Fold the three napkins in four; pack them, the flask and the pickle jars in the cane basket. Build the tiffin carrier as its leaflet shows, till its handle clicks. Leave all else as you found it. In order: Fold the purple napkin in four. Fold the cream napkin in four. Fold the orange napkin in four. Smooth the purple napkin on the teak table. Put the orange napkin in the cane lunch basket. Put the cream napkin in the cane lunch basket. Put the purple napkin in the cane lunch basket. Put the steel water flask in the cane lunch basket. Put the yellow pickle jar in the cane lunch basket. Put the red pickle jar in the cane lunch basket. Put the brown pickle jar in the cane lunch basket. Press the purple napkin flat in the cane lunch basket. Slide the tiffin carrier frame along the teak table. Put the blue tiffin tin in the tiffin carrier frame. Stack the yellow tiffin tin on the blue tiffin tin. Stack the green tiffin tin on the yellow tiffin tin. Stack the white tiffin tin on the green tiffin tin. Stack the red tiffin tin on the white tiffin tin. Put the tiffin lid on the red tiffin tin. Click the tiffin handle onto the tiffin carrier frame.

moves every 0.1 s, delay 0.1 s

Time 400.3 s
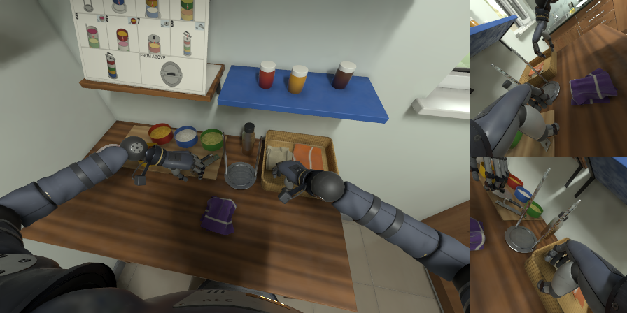C552 R539642330495599512459487590042t515518625i521575626m504575625r488576622l472578609e617600254 L461644338518598503403518485040t515480625i521425625m504425625r487425622l472423609e381589274 E508552

R480504488498487499500
R480503488498487498500
R480503487498486498500
R479504487497486499500
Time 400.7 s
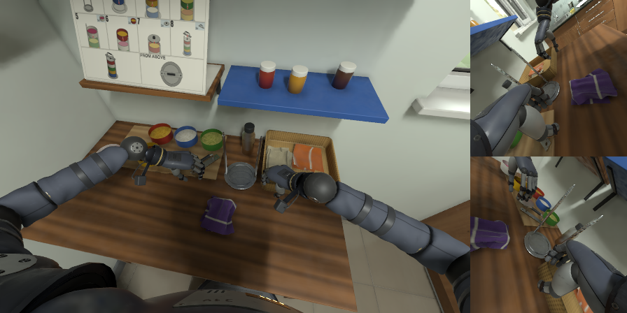C552 R530643324496600508441491580042t515518625i521575626m504575625r488576622l472578609e615599258 L461644338518598503403518485040t515480625i521425625m504425625r487425622l472423609e381589274 E508552

R479504488497486499500
R479503488498486499500
R479503487498486499500
R480504487498487498500
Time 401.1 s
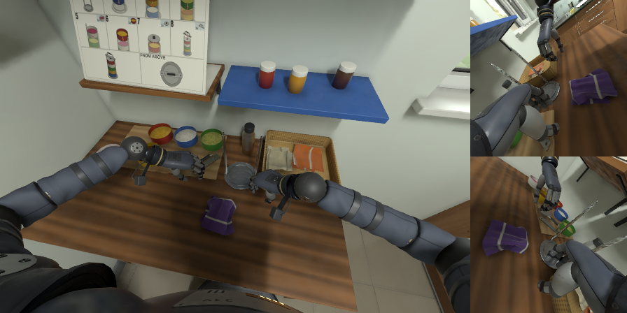C552 R521645318496600504425495566042t515518625i521575626m504575625r488576622l472578609e612599263 L461644338518598503403518485040t515480625i521425625m504425625r487425622l472423609e381589274 E508552

R478505490498487499500
R475507492499487499500
R473507494499487499500
R473508494499487499500
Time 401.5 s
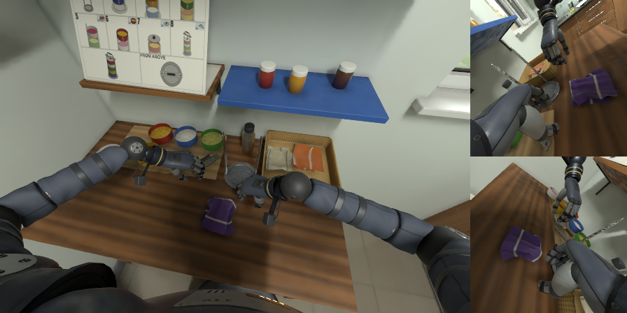C552 R512647315498600502415497552042t515518625i521575626m504575625r488576622l472578609e607600267 L461644338518598503403518485040t515480625i521425625m504425625r487425622l472423609e381589274 E508552

R474507494500488499500
R475507494500489499500e482501516
R476507495499489500500
R477507496499489500500
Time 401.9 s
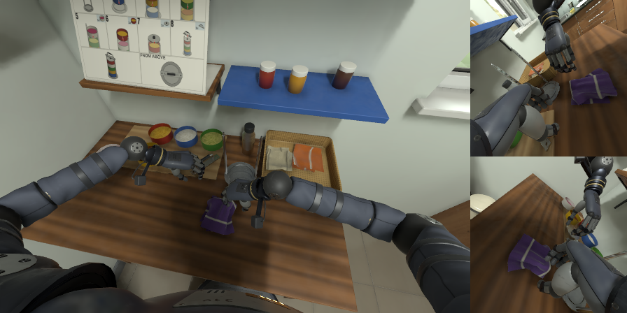C552 R500651312499600500406499534042t515518625i521575626m504575625r488576622l472578609e597601276 L461644338518598503403518485040t515480625i521425625m504425625r487425622l472423609e381589274 E508552

R478507495500490499500
R480508496500491499500
R483512497500493500500
R486514498500494500500
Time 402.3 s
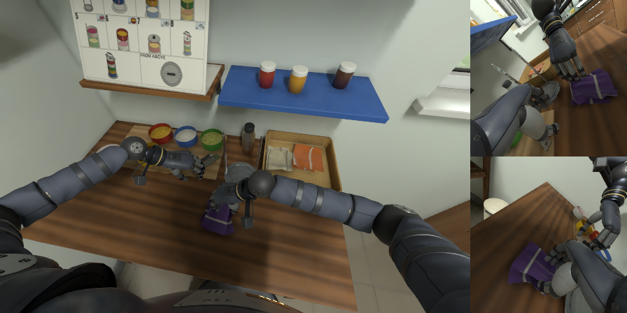C552 R491655311500600500402500521042t515518625i521575626m504575625r488576622l472578609e589603280 L461644338518598503403518485040t515480625i521425625m504425625r487425622l472423609e381589274 E508552

R492510498
hold
R501500500500500500500
hold
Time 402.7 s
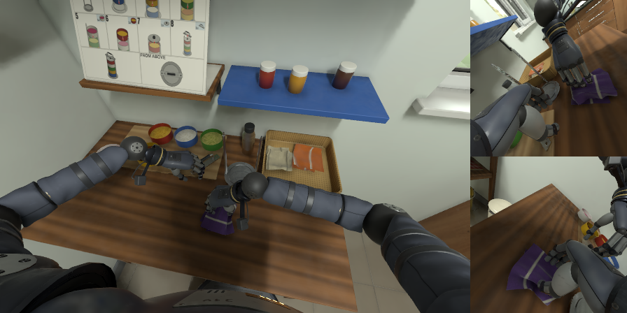C552 R489657310501600499402501518042t515518625i521575626m504575625r488576622l472578609e587603281 L461644338518598503403518485040t515480625i521425625m504425625r487425622l472423609e381589274 E508552

R500500500
R500503500
R501506499
R502509499
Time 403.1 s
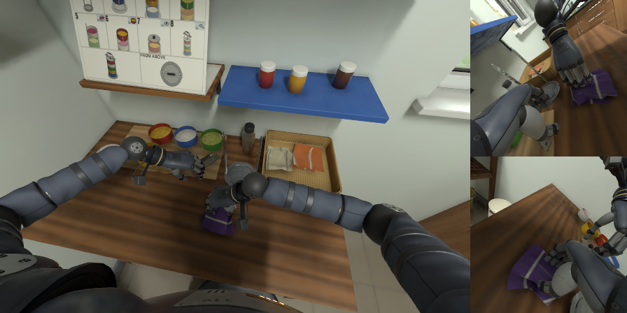C552 R489659310501600499402501518042t515518625i521575626m504575625r488576622l472578609e587604281 L461644338518598503403518485040t515480625i521425625m504425625r487425622l472423609e381589274 E508552

R502510499
R501511499501499499500
R501511500
R500510500
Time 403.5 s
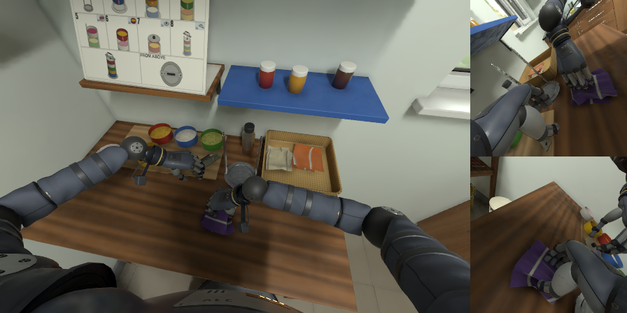C552 R489663310502600500401502517042t515518625i521575626m504575625r488576622l472578609e586605279 L461644338518598503403518485040t515480625i521425625m504425625r487425622l472423609e381589274 E508552

R500510499
R500510499
R500508500
R500504500
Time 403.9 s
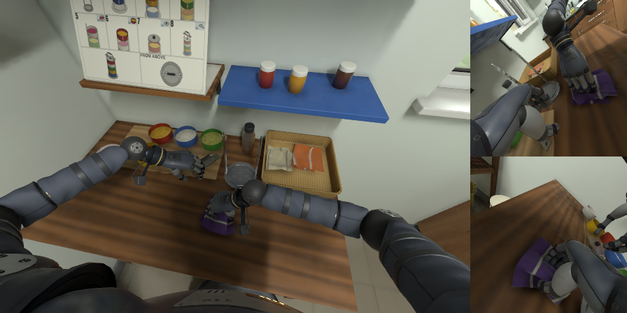C552 R489667310502600500401501517042t515518625i521575626m504575625r488576622l472578609e585606279 L461644338518598503403518485040t515480625i521425625m504425625r487425622l472423609e381589274 E508552

hold
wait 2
R500501500
R500503500
hold
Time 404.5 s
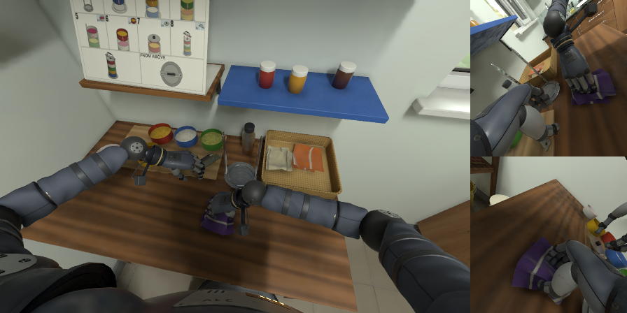C552 R489668310502600500401501517042t515518625i521575626m504575625r488576622l472578609e585607278 L461644338518598503403518485040t515480625i521425625m504425625r487425622l472423609e381589274 E508552

hold
R501503500i499500500
hold
Rm501502501
R501503500t500506500i500496500m500497501r500496500l500495500
R501504500i500495500m500496500r500495500l500494500
Rt500506499m500495500r500495500
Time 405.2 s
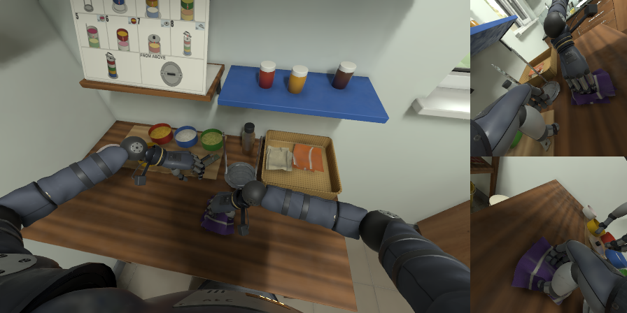C552 R489668310501600501401501517038t515520625i521574625m504573625r488574622l472576609e585607278 L461644338518598503403518485040t515480625i521425625m504425625r487425622l472423609e381589275 E508552

Rt500506499i500495500m500495500r500495500l500495500
Rt500506500i500495500m500495500r500495500l500495500
Rt500504500i500495500m500495500r500495500l501495500
Rt500504500i500494500m500495500r500495500l501495500
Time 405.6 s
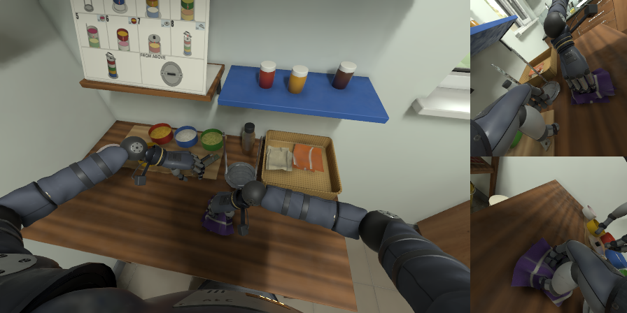C552 R489668310501600501401500517027t515527625i521570626m504568625r488568622l472569609e585607278 L461644338518598503403518485040t515480625i521425625m504425625r487425622l472423609e381589275 E508552

Rt500505500i500494500m500495500r500495500l500495500
Ri500493500m500495500r500495500l500495500
Rt500505500i500493500m500495500r500495500l500495500
Rt500506499i501498499m500495500r500495500l500495500
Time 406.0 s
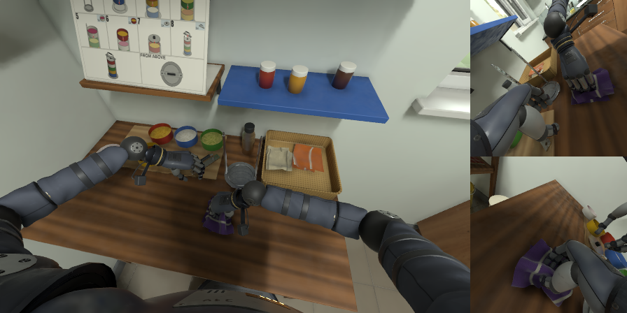C552 R489668310500600501401500517019t515530625i520566626m504562625r488562622l472563609e585607278 L461644338518598503403518485040t515480625i521425625m504425625r487425622l472423609e381589275 E508552

Rt499506499m500495500r500495500l500495500
Rt499505500m500495500r500495500l500495500
R502503499t500504500m500495500r500495500l500495500
Rt500504500i500501500m500495500r500495500l500495500
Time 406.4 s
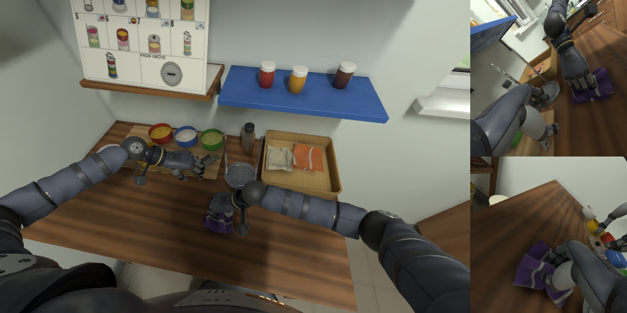C552 R489668310501600501401501517010t515535625i521564625m504557625r488556622l472557609e585607278 L461644338518598503403518485040t515480625i521425625m504425625r487425622l472423609e381589275 E508552

R502504500t500506500m500494500r500495500l500495500
Rm500499500r500495500l500495500
Rt500507500i500502501r500495500
Rt500509499l501497500
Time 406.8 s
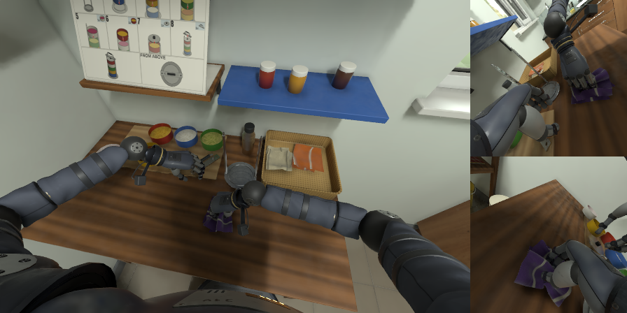C552 R489668310501600501401501517007t515538626i521564625m504554626r488550622l472551609e585607279 L461644338518598503403518485040t515480625i521425625m504425625r487425622l472423609e381589275 E508552

Rt500506498m500499499r500504500l500502500
R501504500t501510496i500497499m500496499l500506500
Rt501515494i500494498m500494498l500506500
R501503500t501516494i500493498m501493498
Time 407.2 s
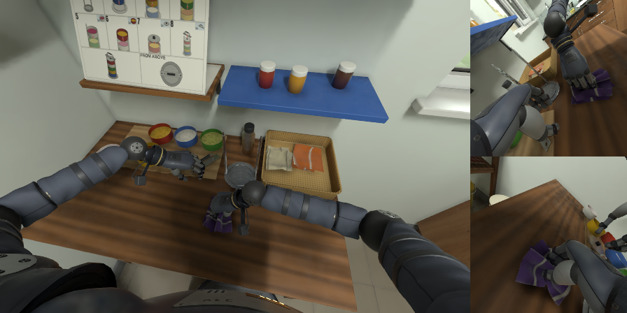C552 R489668310501600501401501517004t515541625i521565625m504555625r488551622l472552609e585607279 L461644338518598503403518485040t515480625i521425625m504425625r487425622l472423609e381589275 E508552

hold
Rt501515494
R501504499
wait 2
R501503499499500500500
hold
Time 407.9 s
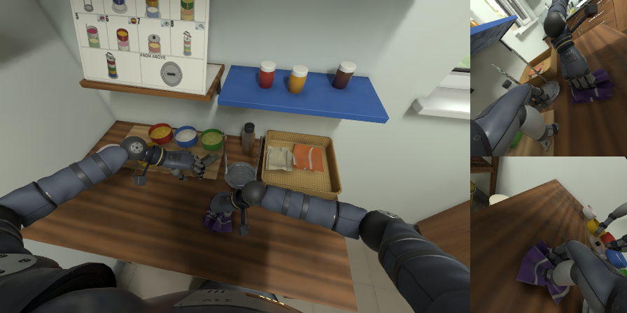C552 R489668310501600501401501517000t516543624i521562624m504555626r488553622l472555609e585607278 L461644338518598503403518485040t515480625i521425625m504425625r487425622l472423609e381589275 E508552

R501504500
hold
hold
R501503499
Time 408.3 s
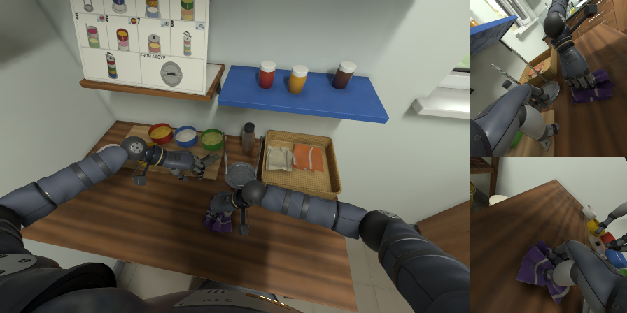C552 R489668310501600500401501517000t516543624i521562624m504555626r488553622l472555609e585607278 L461644338518598503403518485040t515480625i521425625m504425625r487425622l472423609e381589275 E508552

hold
R501504499
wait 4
R501503499
hold
hold
R500498500
R501495499
R501492499
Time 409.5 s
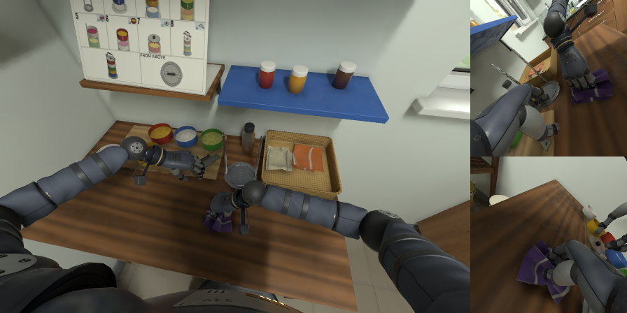C552 R489667310501600500401501517000t516543624i521562624m504555626r488553622l472555609e586606278 L461644338518598503403518485040t515480625i521425625m504425625r487425622l472423609e381589274 E508552

R500489500
R499487500
R499486500
R499486500499501500500
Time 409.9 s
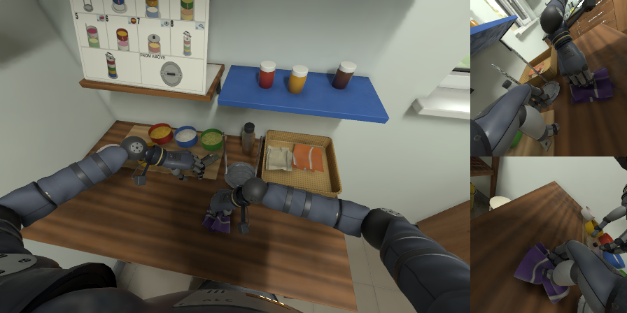C552 R489663310501600500401501517000t516543624i521562624m504555626r488553622l472555609e586605280 L461644338518598503403518485040t515480625i521425625m504425625r487425622l472423609e381589274 E508552

R498486500
R498487500500500500500
R497488500
R498489501
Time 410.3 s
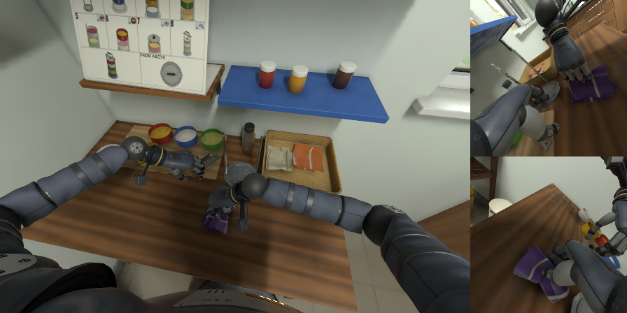C552 R488657310501600499402501518000t516543624i521562624m504555626r488553622l472555609e586604281 L461644338518598503403518485040t515480625i521425625m504425625r487425622l472423609e381589274 E508552

R499491501500500501500
R499495500
hold
hold
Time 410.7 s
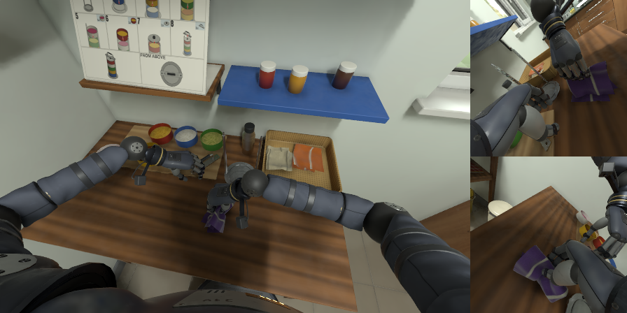C552 R488654310500600499402500518000t516543624i521562624m504555626r488553622l472555609e587603282 L461644338518598503403518485040t515480625i521425625m504425625r487425622l472423609e381589274 E508552

hold
R498491500
R496483501
R495478501
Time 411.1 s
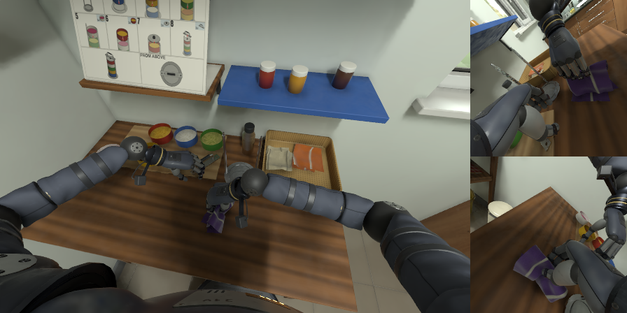C552 R487650310500600499402500518000t516543624i521562624m504555626r488553622l472555609e586602283 L461644338518598503403518485040t515480625i521425625m504425625r487425622l472423609e381589274 E508552

R495477501501500500500
R498476501501501500500
R501475501500503500500
R505474501500505500500
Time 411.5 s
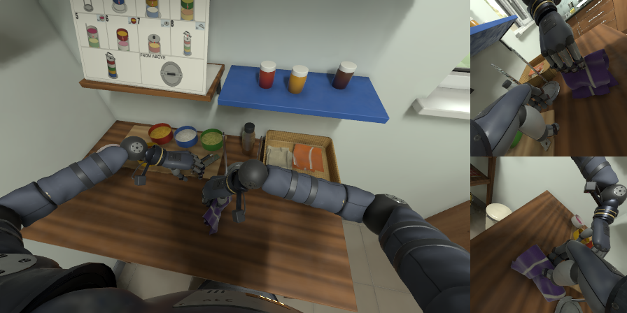C552 R486640311500600500402500520000t516543624i521562624m504555626r488553622l472555609e586599286 L461644338518598503403518485040t515480625i521425625m504425625r487425622l472423609e381589274 E508552

R509474500500507500500
R511478501500508500500
R512484500500509500500
R513490500500511501500
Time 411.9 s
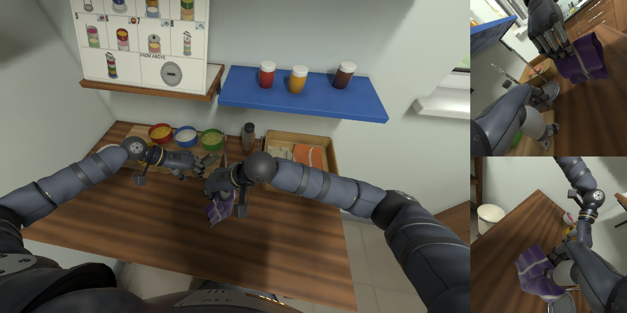C552 R490630311500600501405500531000t516543624i521562624m504555626r488553622l472555609e590596286 L461644338518598503403518485040t515480625i521425625m504425625r487425622l472423609e381589274 E508552

R513494500500511501500
R514496501500512501500
R515496501501512501500
R515496500501512500500
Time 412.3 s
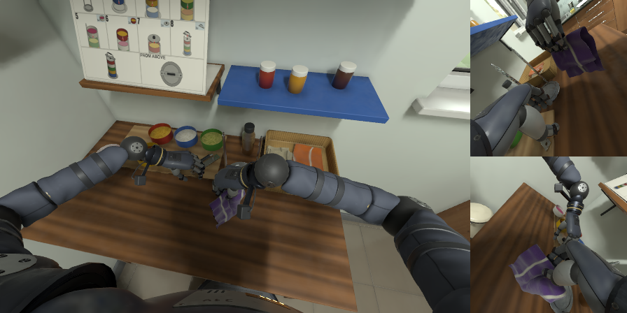C552 R496628311498600501412498548000t516543624i521562624m504555626r488553622l472555609e595598281 L461644338518598503403518485040t515480625i521425625m504425625r487425622l472423609e381589274 E508552

R515495500501512500500
R515495501501513501500
R515496500500513501500
R515496500500513501500
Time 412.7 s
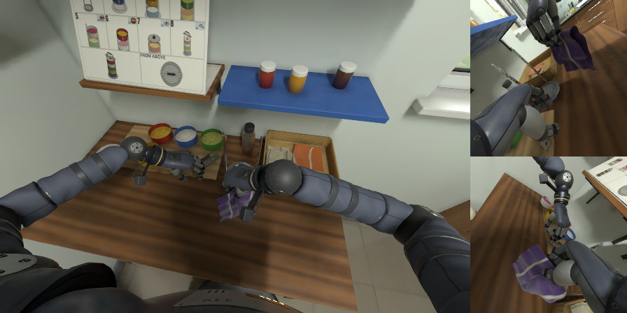C552 R503626311497600503423496564000t516543624i521562624m504555626r488553622l472555609e599599277 L461644338518598503403518485040t515480625i521425625m504425625r487425622l472423609e381589274 E508552

R516495501501513501500e510499492
R516496500501512501500
R516496500501512501500
R517497501502513501500
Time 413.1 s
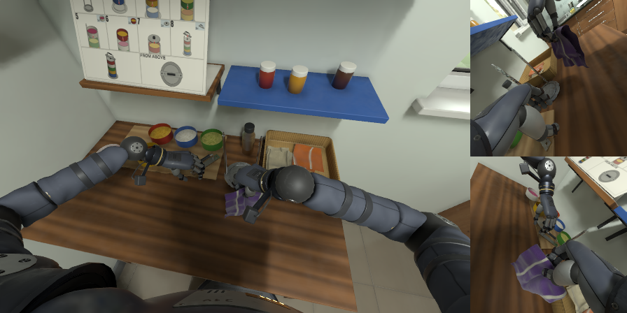C552 R510624312496600505437494577000t516543624i521562624m504555626r488553622l472555609e603599273 L461644338518598503403518485040t515480625i521425625m504425625r487425622l472423609e381589274 E508552

R518498501503513501500
R518499500503512500500
R518499500503512500500
R517498501503512501500
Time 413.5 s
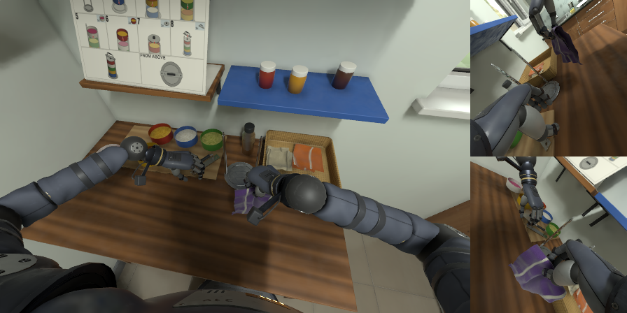C552 R518623312496599510452490587000t516544624i521562624m504555626r488553622l472555609e607601267 L461644338518598503403518485040t515480625i521425625m504425625r487425622l472423609e381589274 E508552

R517499501503512501500
R517499501503511501500
R516499500503511501500
R516499500503511501500
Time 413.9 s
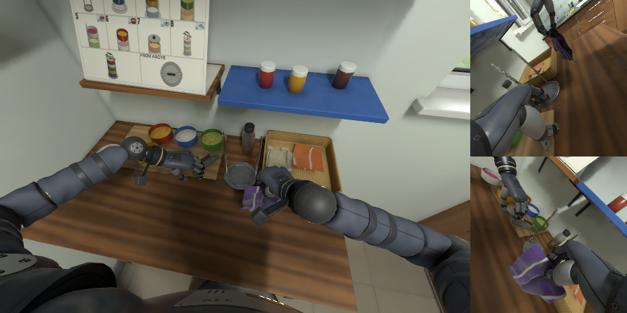C552 R525623313497599515468485594000t516544624i521562624m504555626r488553622l472555609e610602262 L461644338518598503403518485040t515480625i521425625m504425625r487425622l472423609e381589274 E508552

R515499500503511500500
R514498501503510500500
R514499501502510501500
R514499501502510501500
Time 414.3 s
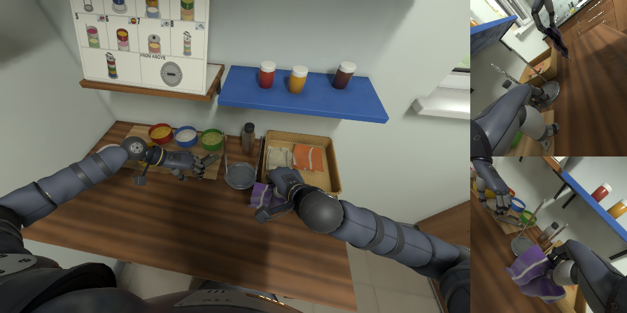C552 R532622313498598519484481597000t516544624i521562624m504555627r488553622l472555609e611603258 L461644338518598503403518485040t515480625i521425625m504425625r487425622l472423609e381589274 E508552

R513499500502509501500e504499495
R512499500502508500500
R512499500502508500500
R511499500502508500500
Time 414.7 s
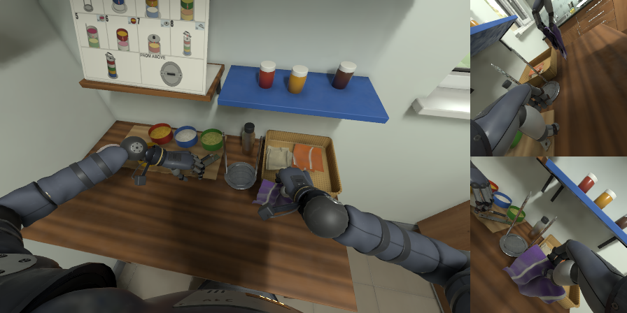C552 R537622313500597523497478597000t516544624i521562624m504555627r488553622l472555609e613603255 L461644338518598503403518485040t515480625i521425625m504425625r487425622l472423609e381589274 E508552

R509499500502507500500
R505499500
hold
R500500500500500500500
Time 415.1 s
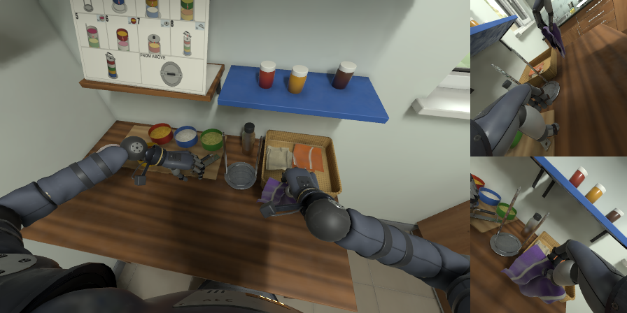C552 R540621314501597524503476597000t516544624i521562624m504555627r488553622l472555609e613603254 L461644338518598503403518485040t515480625i521425625m504425625r487425622l472423609e381589274 E508552

hold
R500500500
hold
hold
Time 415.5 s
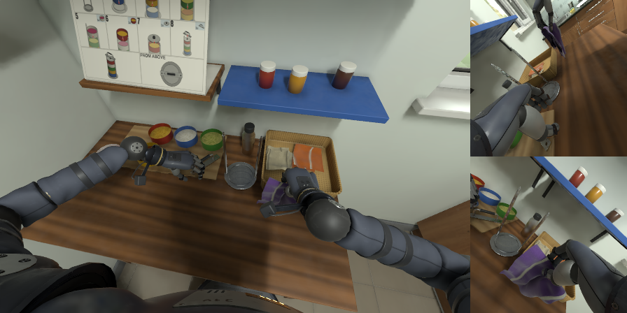C552 R540621314501597524503476597000t516544624i521562624m504555627r488553622l472555609e613603254 L461644338518598503403518485040t515480625i521425625m504425625r487425622l472423609e381589274 E508552

hold
hold
R508498502502502500500
R516496504505503500500
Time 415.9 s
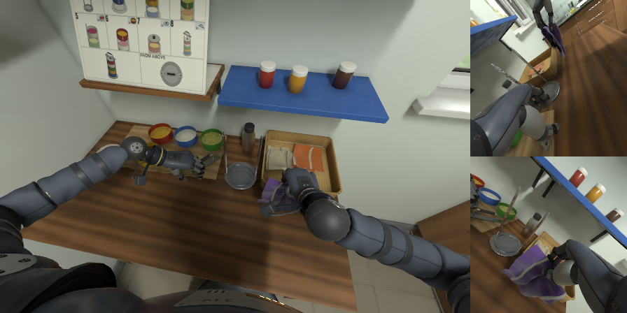C552 R541621314501597525504475597000t516544624i521562624m504555627r488553622l472555609e614603253 L461644338518598503403518485040t515480625i521425625m504425625r487425622l472423609e381589274 E508552

R521494504506503500500
R523494504506504500500
R524494506507504499500
R525494507508504499500
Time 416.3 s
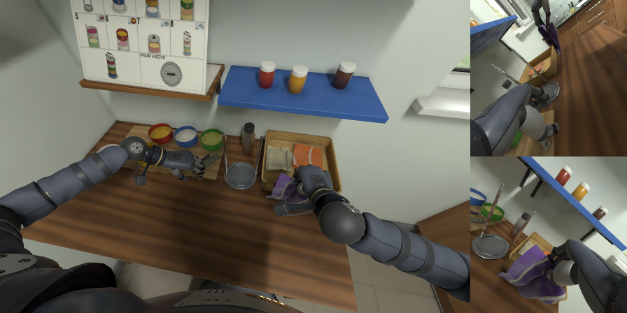C552 R551619317504594534509466593000t516544624i521562624m504555627r488553622l472555609e621598247 L461644338518598503403518485040t515480625i521425625m504425625r487425622l472423609e381589274 E508552

R527493507508505499500e519482483
R529492507508505500500
R529492509508505499500
R528494512509504499500
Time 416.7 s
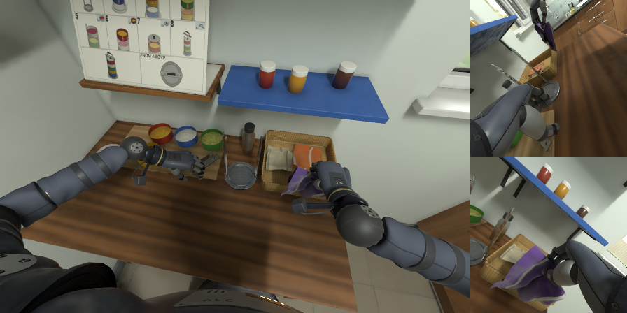C552 R563615320507589545515455588000t516544624i521562624m504555627r488553622l472555609e628590239 L461644338518598503403518485040t515480625i521425625m504425625r487425622l472423609e381589274 E508552

R526496517509504499500
R525498520508504498500
R526499522508503498500
R525500523508503498500
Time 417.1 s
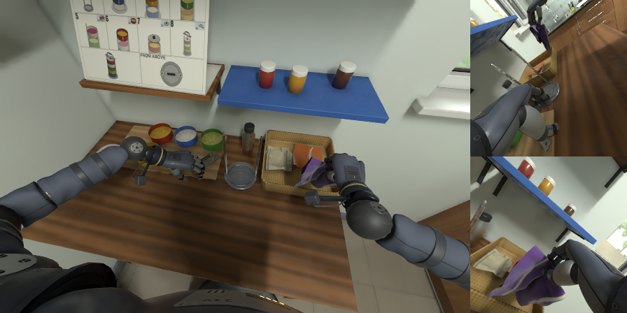C552 R575614329512582555518443580000t516544624i521562624m504555627r488553622l472555609e631585235 L461644338518598503403518485040t515480625i521425625m504425625r487425622l472423609e381589274 E508552

R521502525506503499500
R516505527505502499500e498503508
R511508529
R509510531502500499500
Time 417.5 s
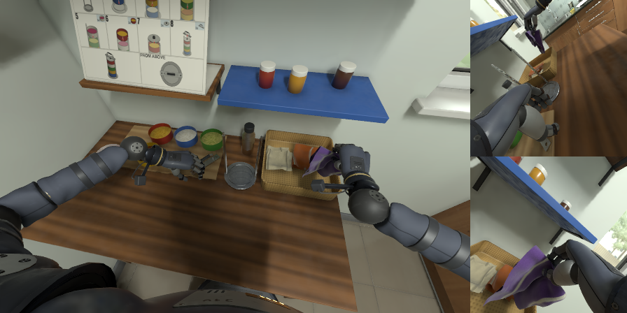C552 R582616341515578561519437576000t516544624i521562624m504555627r488553622l472555609e630587238 L461644338518598503403518485040t515480625i521425625m504425625r487425622l472423609e381589274 E508552

R508510530502500500500
R507511528502500500500
R505512526500500500500
R504513524
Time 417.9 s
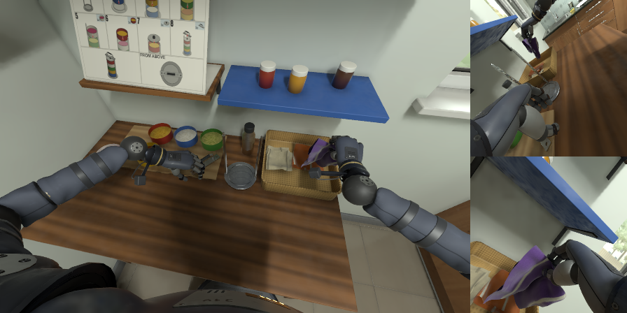C552 R585621354515577562519436575000t516544624i521562624m504555627r488553622l472555609e626592244 L461644338518598503403518485040t515480625i521425625m504425625r487425622l472423609e381589274 E508552

R503514522499500500500e492506514
R502513520499500500500
R502512518499500500500
R502511515499500501500
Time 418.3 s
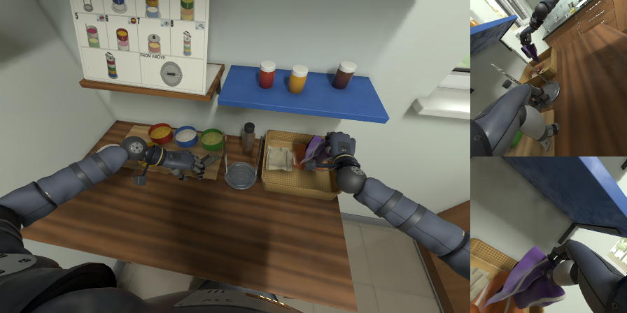C552 R587627363515578561519438576000t516544624i521562624m504555627r488553622l472555609e622594250 L461644338518598503403518485040t515480625i521425625m504425625r487425622l472423609e381589274 E508552

R501510507498500501500
R500509498497500501500
R499509493497500501500
R499509491496500501500
